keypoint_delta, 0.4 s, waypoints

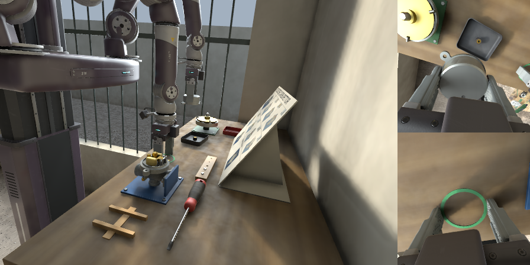R -94 312 647, 1 100 0, -28 0 -96, 74. L -19 143 884, 0 100 0, -13 0 -99, 70. Base. Camera 325, 3 32 95, 100 -9 0

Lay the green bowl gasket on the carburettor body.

R501477498498501495501501504 L500500500502500510499500490 B501500500
